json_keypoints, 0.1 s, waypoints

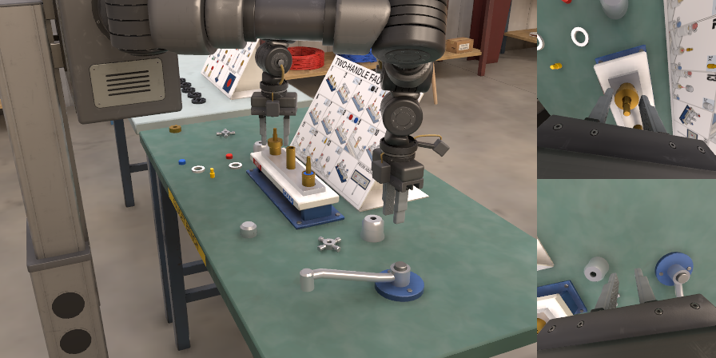R 514 -269 952, 0 0 -100, 1 -100 0, 29. L 431 162 968, 0 0 -100, 89 -46 0, 45. Base. Camera -69 -1150 1505, 31 85 -42, 94 -35 -2
{"right": {"points": [514.4, -269.3, 1072.1, 514.2, -245.0, 952.1, 514.6, -293.5, 952.1]}, "left": {"points": [431.6, 162.3, 1088.2, 460.1, 147.2, 968.1, 402.5, 177.1, 968.2]}, "base": [0.0, 0.0, 0.000]}

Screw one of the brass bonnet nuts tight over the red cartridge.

{"right": {"points": [515.3, -269.3, 1073.1, 514.9, -244.5, 953.2, 514.7, -293.0, 953.0]}, "left": {"points": [431.3, 161.9, 1088.3, 463.1, 156.0, 968.3, 399.2, 167.7, 968.4]}, "base": [0.6, 0.0, 0.000]}
